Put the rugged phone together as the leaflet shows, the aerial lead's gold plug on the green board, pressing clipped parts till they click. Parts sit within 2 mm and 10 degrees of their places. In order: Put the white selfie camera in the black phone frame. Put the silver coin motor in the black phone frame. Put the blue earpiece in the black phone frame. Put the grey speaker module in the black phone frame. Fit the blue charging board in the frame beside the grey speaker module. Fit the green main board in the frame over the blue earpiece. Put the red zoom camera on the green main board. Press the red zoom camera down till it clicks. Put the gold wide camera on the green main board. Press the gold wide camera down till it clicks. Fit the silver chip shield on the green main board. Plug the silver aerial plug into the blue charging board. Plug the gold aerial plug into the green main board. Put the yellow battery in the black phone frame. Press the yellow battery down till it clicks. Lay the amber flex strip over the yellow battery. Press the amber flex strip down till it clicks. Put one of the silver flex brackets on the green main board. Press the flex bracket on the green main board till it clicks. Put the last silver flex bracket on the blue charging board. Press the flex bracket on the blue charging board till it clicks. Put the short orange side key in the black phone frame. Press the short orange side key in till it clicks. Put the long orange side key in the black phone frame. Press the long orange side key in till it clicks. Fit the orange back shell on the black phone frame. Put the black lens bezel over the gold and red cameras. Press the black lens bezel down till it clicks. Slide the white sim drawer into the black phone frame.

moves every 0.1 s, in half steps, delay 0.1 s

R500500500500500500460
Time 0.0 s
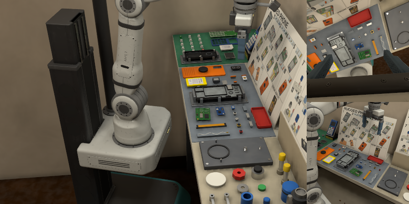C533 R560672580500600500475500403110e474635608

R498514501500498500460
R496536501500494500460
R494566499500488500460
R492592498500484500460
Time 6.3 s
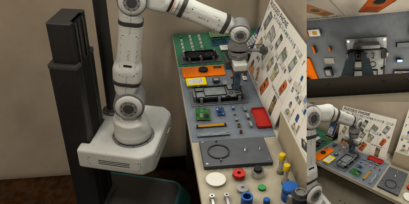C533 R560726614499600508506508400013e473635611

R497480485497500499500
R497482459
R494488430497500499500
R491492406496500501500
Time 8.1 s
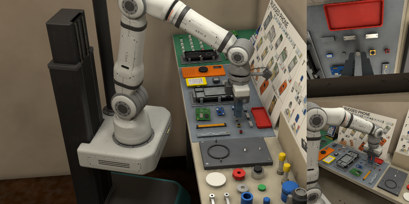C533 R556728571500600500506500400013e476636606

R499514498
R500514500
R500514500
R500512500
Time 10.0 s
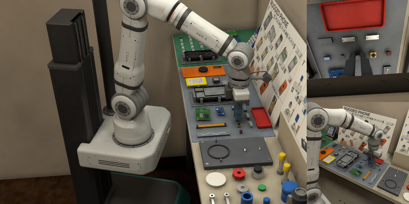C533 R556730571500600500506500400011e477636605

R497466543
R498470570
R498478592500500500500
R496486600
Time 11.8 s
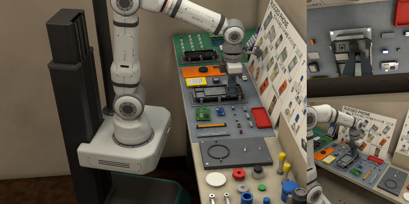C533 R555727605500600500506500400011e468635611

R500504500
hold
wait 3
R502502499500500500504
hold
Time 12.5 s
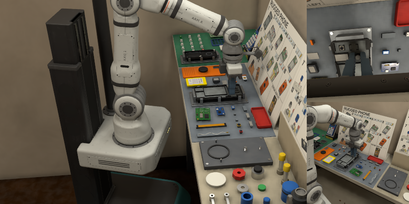C533 R555727605500600500506500400014e468635611

hold
hold
R500496500
R500488500
R500480486
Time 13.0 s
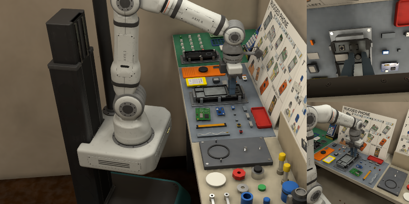C533 R555726605500600500506500400015e468635611

R499476462
R498486439
R498504425
R499518433
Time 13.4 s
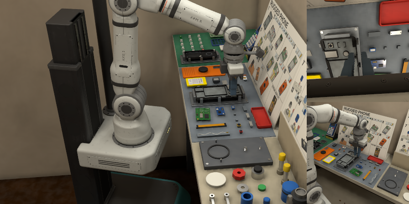C533 R555723594500600500506501400015e468635611

R500526460
R500524486
R499512496
hold
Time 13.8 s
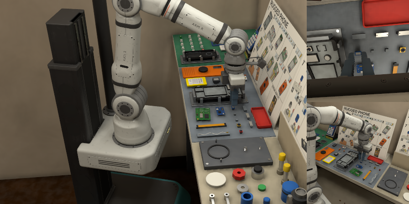C533 R555728588500600500506500400015e471635610

hold
hold
hold
R500506500500500500509
R500512500
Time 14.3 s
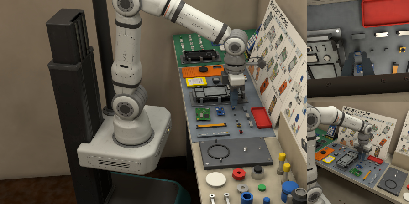C533 R555728588500600500506500400015e471635610

R500514500
R500512500
R500512500
R500512500
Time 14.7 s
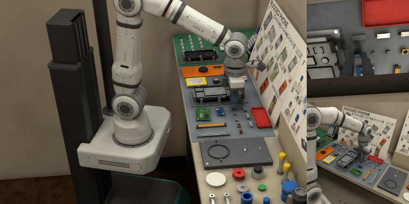C533 R555731588500600500506500400021e472635609

hold
R500502500
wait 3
R500500500500500500488
hold
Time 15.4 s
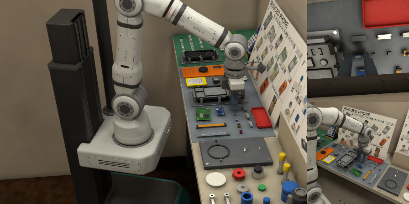C533 R555732588500600500506500400024e472635609

hold
R500500500500500500494
R500496500
R500490500
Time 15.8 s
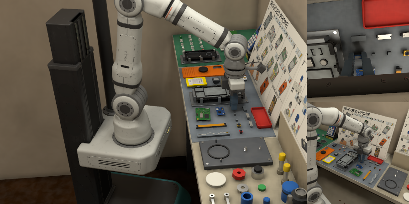C533 R555732588500600500506500400015e472635609

R502478503
R504464509
R509456528
R516458557
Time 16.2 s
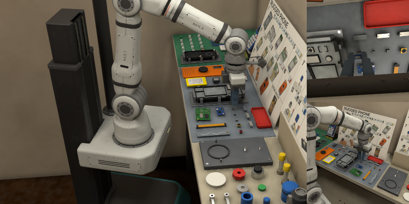C533 R556725591500600500506500400015e470635610

R522474574
R522494574
R517512558
R510520534
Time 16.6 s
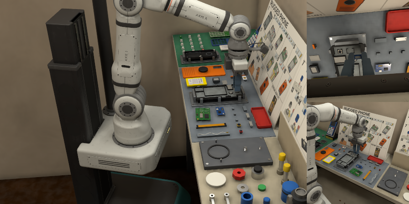C533 R560723606500600500506500400015e472635611

R503518512
hold
R500502500
hold
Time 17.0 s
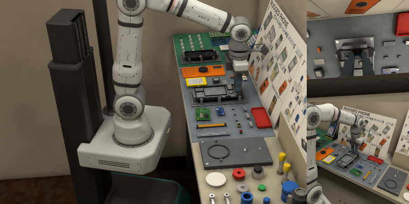C533 R561725607500600500506500400015e473635611

hold
R500500500
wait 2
R500504500
R500508500499500503500
R500510500
R500508500
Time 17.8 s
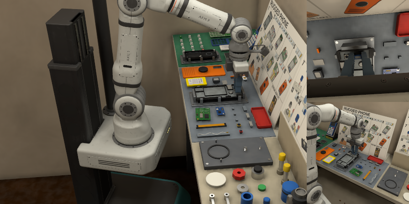C533 R561727607498600500506500400015e474635611

hold
hold
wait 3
R500502500500500500510
R500502500500500500504
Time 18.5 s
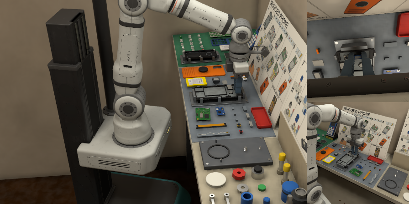C533 R561727607499600500506500400016e474635611

hold
hold
hold
hold
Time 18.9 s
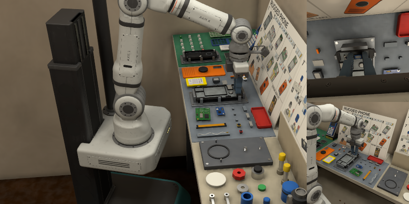C533 R561727607499600500506500400019e474635611

R500498500
R500490500
R495484508
R489482519
R476486540
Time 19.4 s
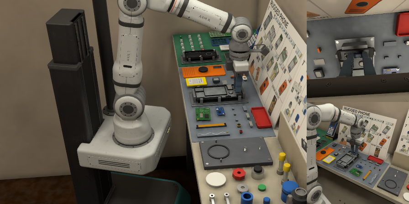C533 R560725609499600500506500400019e472635612

R464490562
R457494576
R453500581
R455506577502500499500
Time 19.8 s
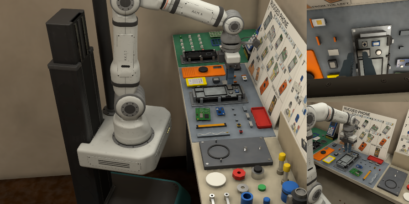C533 R553723622499600499506499400019e464635612

R460508567
R472514549
R485516529
R494516513
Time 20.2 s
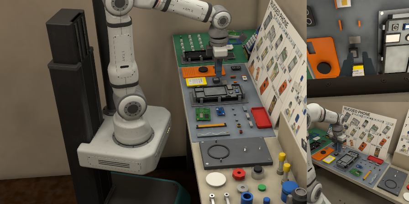C533 R545725635500600500506500400019e461635611

hold
R498502501
hold
hold
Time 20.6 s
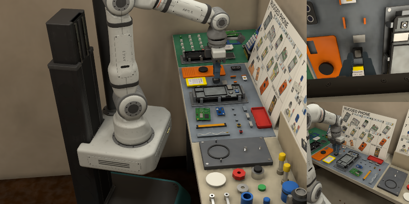C533 R545727636499600500506500400019e461635611

hold
R500504500500500500512
R500510500
R500514500
R500514500
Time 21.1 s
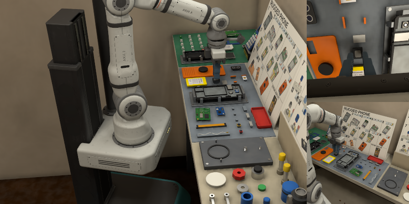C533 R545728636499600500506500400023e462635612

R500512500
R500512500
hold
hold
